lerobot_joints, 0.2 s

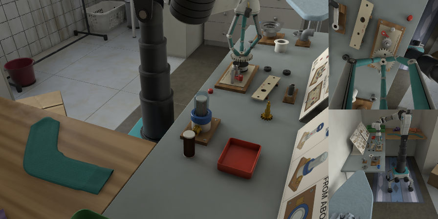R joints 65 39 -78 113 -109 93 90, 389 -68 911, -1 1 -100, -95 31 1, 17, tips 0 -15 198, 13 8 198, -12 8 198. Torso joints 433. Base. Camera 543 -1124 1377, -34 76 -56, 92 38 -5
{"j1.pos": 64.8, "j2.pos": 38.5, "j3.pos": -77.9, "j4.pos": 113.4, "j5.pos": -109.4, "j6.pos": 93.5, "j7.pos": 90.2, "grip.pos": 10, "thumb_x.pos": 0.0, "thumb_y.pos": -15.5, "thumb_z.pos": 197.9, "index_x.pos": 13.0, "index_y.pos": 7.6, "index_z.pos": 198.1, "middle_x.pos": -12.0, "middle_y.pos": 7.7, "middle_z.pos": 198.2, "t1.pos": 433.4, "forward.pos": 0.0, "left.pos": 0.0, "turn_left.pos": 0.0}

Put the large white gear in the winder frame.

{"j1.pos": 63.7, "j2.pos": 38.5, "j3.pos": -78.5, "j4.pos": 112.7, "j5.pos": -110.5, "j6.pos": 92.3, "j7.pos": 89.6, "grip.pos": 1, "thumb_x.pos": 0.0, "thumb_y.pos": 4.1, "thumb_z.pos": 191.4, "index_x.pos": -15.0, "index_y.pos": -7.3, "index_z.pos": 185.8, "middle_x.pos": 15.5, "middle_y.pos": -7.1, "middle_z.pos": 185.2, "t1.pos": 433.4, "forward.pos": 0.0, "left.pos": 0.0, "turn_left.pos": 0.0}
